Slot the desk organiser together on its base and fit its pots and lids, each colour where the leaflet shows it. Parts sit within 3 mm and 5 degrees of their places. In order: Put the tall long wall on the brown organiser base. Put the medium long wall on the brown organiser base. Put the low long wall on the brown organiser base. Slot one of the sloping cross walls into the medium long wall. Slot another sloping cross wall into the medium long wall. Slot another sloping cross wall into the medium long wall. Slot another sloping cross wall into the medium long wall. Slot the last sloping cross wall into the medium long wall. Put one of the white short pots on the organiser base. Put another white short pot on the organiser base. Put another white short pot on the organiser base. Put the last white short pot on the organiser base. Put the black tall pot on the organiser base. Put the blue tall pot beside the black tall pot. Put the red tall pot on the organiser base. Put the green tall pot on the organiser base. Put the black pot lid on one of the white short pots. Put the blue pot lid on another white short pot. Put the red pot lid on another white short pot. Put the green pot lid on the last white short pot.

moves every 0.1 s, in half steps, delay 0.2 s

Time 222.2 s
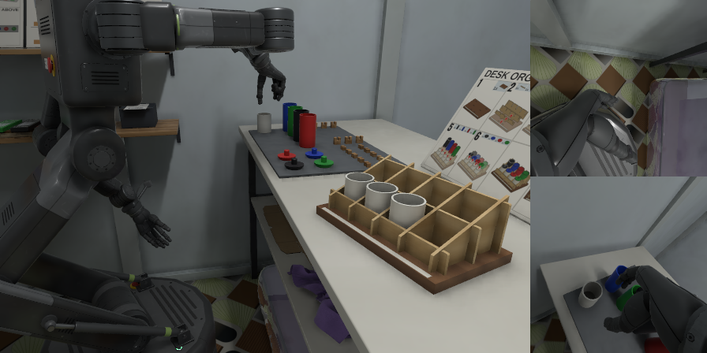C520 R501547585493599515570494571068t515506624i524588625m506588625r490540566l478539559e504493479 L405670555581548468522423440096t515512623i521394624m504394625r487393622l472396602e337568520

R499552513502498499500
R504530498
R505506496
R503500497502500499500
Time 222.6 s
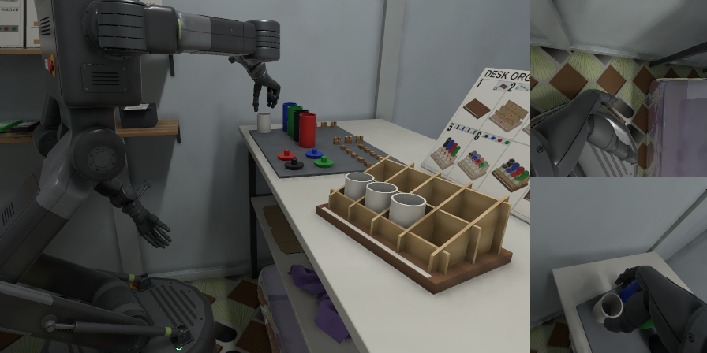C520 R498556595492599514566494575068t515506624i524588625m506588625r490540566l478539559e497499492 L405670555581548468522423440096t515512623i521394624m504394625r487393622l472396602e336568520

hold
hold
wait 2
R501498497
R502498495
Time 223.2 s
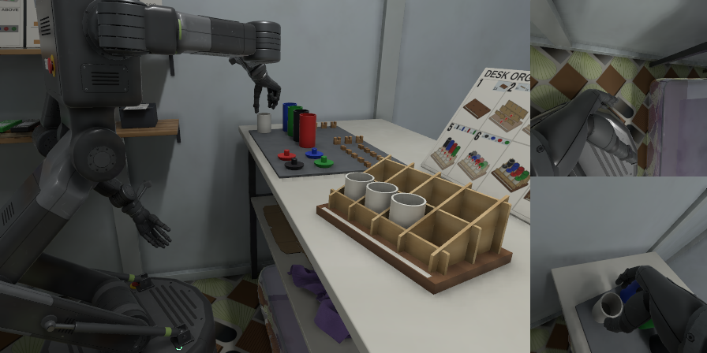C520 R498557595493599515566493575068t515506624i524588625m506588625r490540566l478539559e497500491 L405670555581548468522423440096t515512623i521394624m504394625r487393622l472396602e336568520

hold
R500498496
hold
hold
R500520500
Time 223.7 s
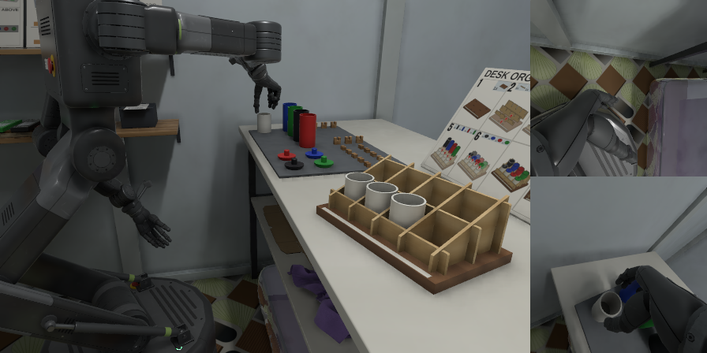C520 R498557594493599515566493575068t515506624i524588625m506588625r490540566l478539559e498500491 L405670555581548468522423440096t515512623i521394624m504394625r487393622l472396602e336568520

R500536500t500503500i500497500m500497500
R499534498t500505500i500495500m500495500
R499516498t500505500i500495500
Rt500505500i500495500m500495500
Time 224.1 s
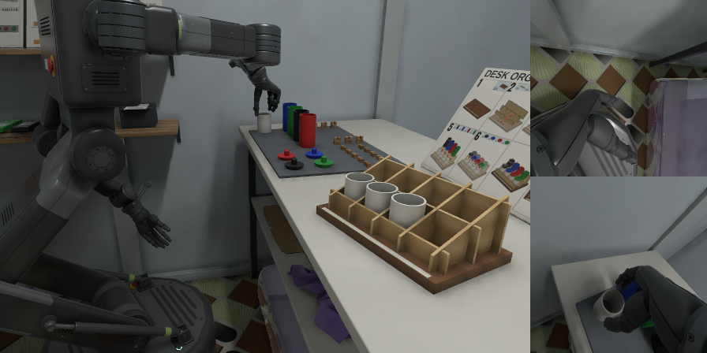C520 R498561594493599515566493575067t515506624i524588625m506588625r490540566l478539559e497502491 L405670555581548468522423440096t515512623i521394624m504394625r487393622l472396602e336568520

Rt500504500i500495500m500495500
Rt500504500i500495500m500495500
Rt500504500i500495500m500495500
Rt500504500i500495500m500495500
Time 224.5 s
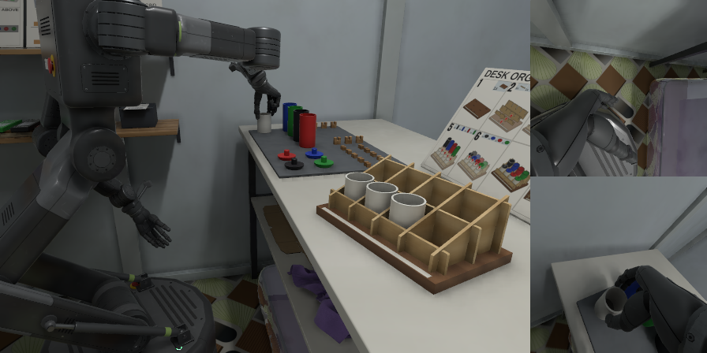C520 R498563594493599515566493575054t515512624i524581625m506581625r490540566l478539559e497503491 L405670555581548468522423440096t515512623i521394624m504394625r487393622l472396602e336568520

Rt500501500i500499500m501500500
Rt500506500i499498500m500499500r500500499
R502498499t501510499i499497500m500497499r500500497l501501497
R502488499t501512499i499495500m500495499
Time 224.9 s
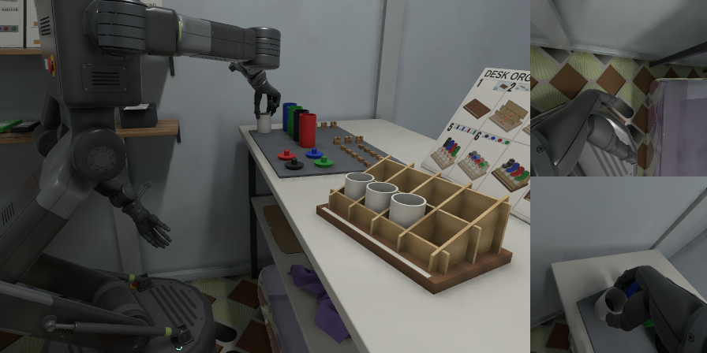C520 R498563594493599515566493575049t515513625i524578625m506578625r490540566l478539559e497503491 L405670555581548468522423440096t515512623i521394624m504394625r487393622l472396602e336568520

R502474499i500494499r500500497
R501466497t501512499i500492499m500493499r500500497l501500498
R499468498l500500498
R499480498t501512498i499493499r500500497l500500498
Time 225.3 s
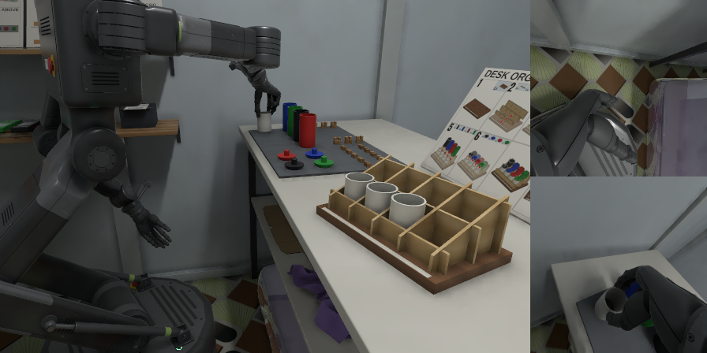C520 R498561594493599515566493575048t515515625i524578626m506578625r490540563l479540557e497502491 L405670555581548468522423440096t515512623i521394624m504394625r487393622l472396602e336568520

hold
Rr500501497l500501498
hold
hold
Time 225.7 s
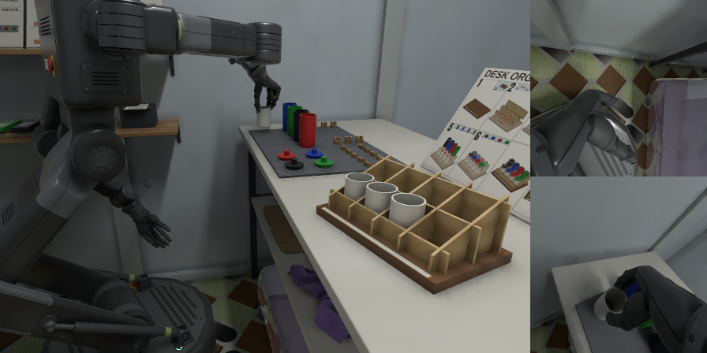C520 R498557594493599515566493575047t515515624i524577625m506577625r490540560l479540554e498500490 L405670555581548468522423440096t515512623i521394624m504394625r487393622l472396602e336568520

R503470492r500501498l500501498e506476493
R507444477500502500500e516462482
R520440436500510500500e536460444
R531464394498516501500e550474410
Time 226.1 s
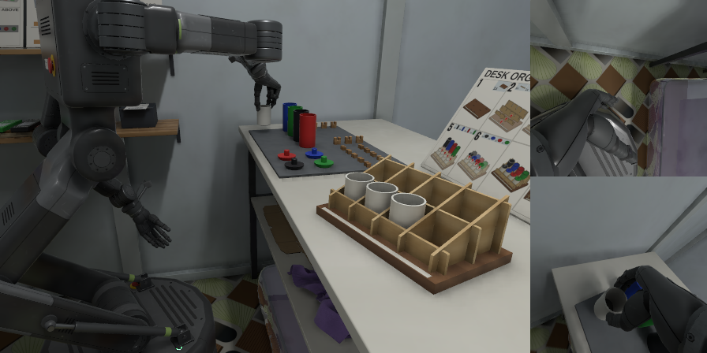C520 R498553594493599516566493575047t515514624i524577625m506577625r490542557l478541552e498499490 L405670555581548468522423440096t515512623i521394624m504394625r487393622l472396602e337568520

R540474370500518500500e551480389
R541482366500520500500e543486386
R540488364498520501500e535490382
R540488364498520501500e525490379
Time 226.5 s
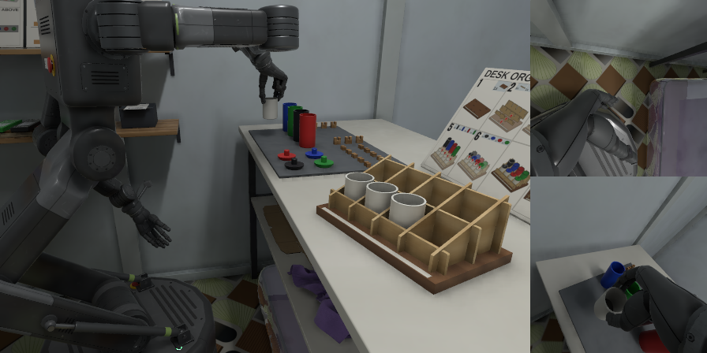C520 R505545573495598517574492567047t515515624i524577625m506577625r490542556l478542551e507493474 L405670555581548468522423440096t515512623i521394624m504394625r487393622l472396602e337568520

R540488364499520503500e515490373
R540490364497520503500e505492375
R539488366498520501500e496492373
R539488366498520501500e485494378
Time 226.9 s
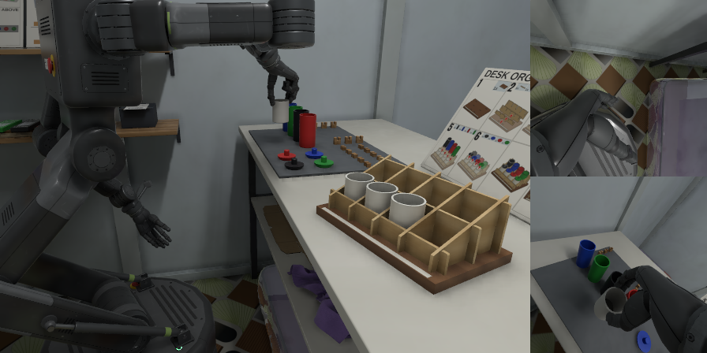C520 R513543545497598517583493556047t515515624i524577625m506577625r490542556l478542551e512491449 L405670555581548468522423440096t515512623i521394624m504394625r487393622l472396602e336568520

R541488366498520501500e474496374
R541488366498520501500e463498374
R540488368498518501500e453500376
R539488366498520501500e443502383
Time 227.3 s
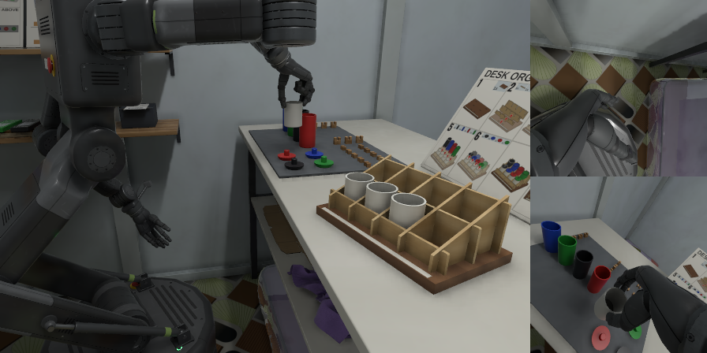C520 R521541517499598517590493543047t515515624i524577625m506577625r490542556l478542551e510489423 L405670555581548468522423440096t515512623i521394624m504394625r487393622l472396602e336568520

R539488366498520501500e433502385
R540486368498520501500
R540488370498518501500
R539488371497518499500
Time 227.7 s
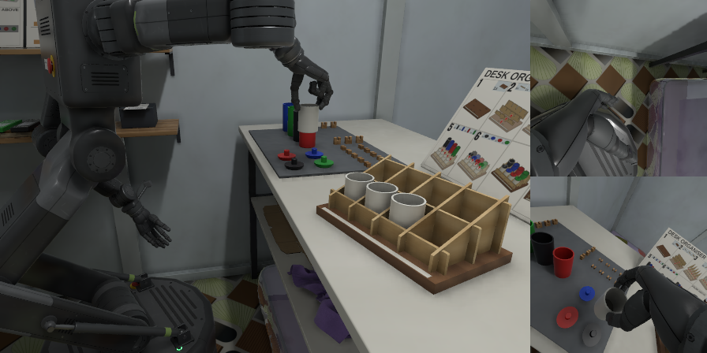C520 R529538490501599517595494530047t515515624i524577625m506577625r490542556l478542551e498490398 L406670555581548468522423440096t515512623i521394624m504394625r487393622l472396602e336568520

R539488371497520499500
R540486370498520501500
R542488369498520501500
R540488370498520501500
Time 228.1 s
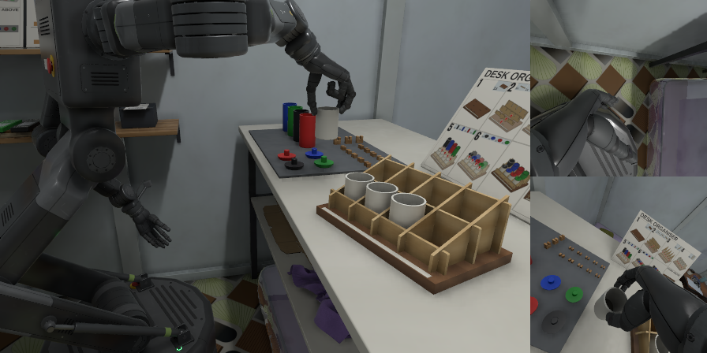C520 R537536462503599516598494517047t515515624i524577625m506577625r490542556l478542551e481492380 L405670555581548468522423440096t515512623i521394624m504394625r487393622l472396602e336568520

R539488371498520501500e433510464
R539486371498520501500e445514474
R540486370500520500500e452514480
R540488370500520500500
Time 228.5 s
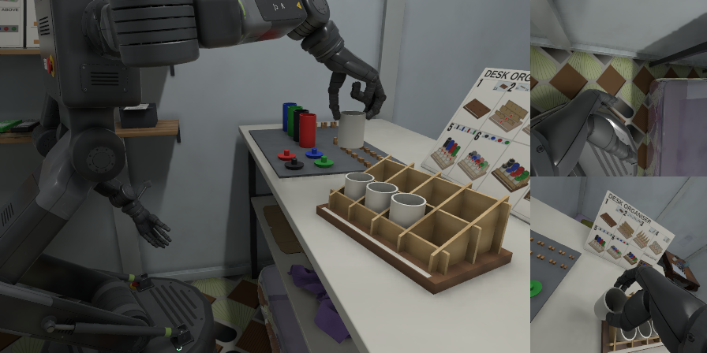C520 R545534435505599515600495503047t515515624i524577625m506577625r490542556l478542551e466494370 L405670555581548468522423440096t515512623i521394624m504394625r487393622l472396602e336568520

R540486370497520499500
R539486371497520499500
R539486371497520499500e489504496
R539488373500520500500e496506500
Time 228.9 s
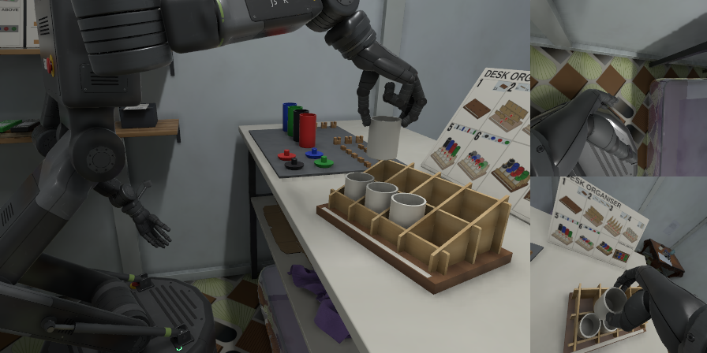C520 R554531407507599514599495489047t515515624i524577625m506577625r490542556l478542551e458496367 L405670555581548468522423440096t515512623i521394624m504394625r487393622l472396602e337568520

R540492370499520498500e505504502
R536502381497518499500e511500504
R526526421497512499500e512500503
R512550464498508501500
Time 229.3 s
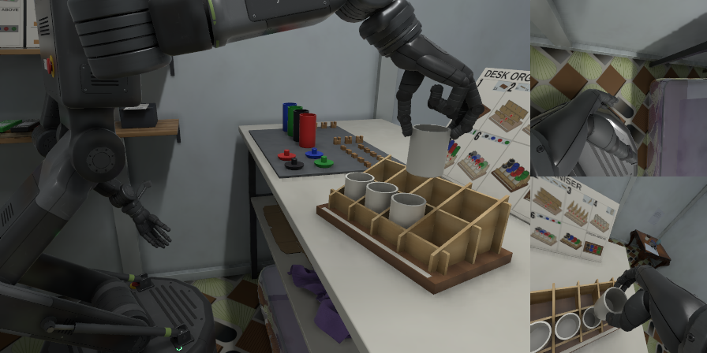C520 R562530380509599513597495476047t515515624i524577625m506577625r490542556l478542551e457496367 L405670555581548468522423440096t515512623i521394624m504394625r487393622l472396602e337568520

R504540494
hold
hold
hold
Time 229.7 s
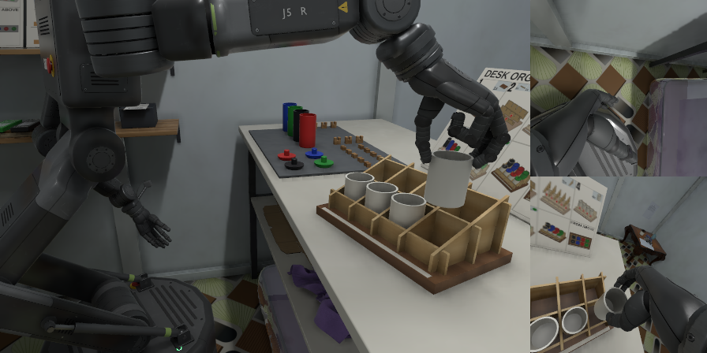C520 R564537372509599512596495471047t515515624i524577625m506577625r490542556l478542551e458496367 L405670555581548468522423440096t515512623i521394624m504394625r487393622l472396602e337568520

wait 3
R501498506
R500498509
hold
hold
